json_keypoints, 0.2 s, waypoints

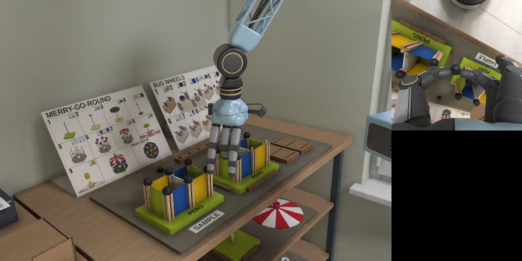R 520 368 157, 1 0 -100, -71 71 0, 16, tips 0 -23 160, 30 95 176, 0 16 160, -30 95 176. Camera -377 849 627, 86 -36 -36, -40 -91 -5
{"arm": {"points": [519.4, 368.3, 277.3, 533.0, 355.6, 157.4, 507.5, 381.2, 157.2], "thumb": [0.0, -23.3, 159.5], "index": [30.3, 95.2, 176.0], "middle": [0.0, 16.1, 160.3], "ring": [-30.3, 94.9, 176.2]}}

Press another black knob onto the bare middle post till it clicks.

{"arm": {"points": [546.9, 321.9, 277.1, 556.2, 314.9, 157.2, 539.3, 329.2, 157.1], "thumb": [0.0, -0.3, 143.5], "index": [30.3, 95.0, 176.1], "middle": [0.0, -17.3, 135.4], "ring": [-30.3, 95.4, 176.0]}}
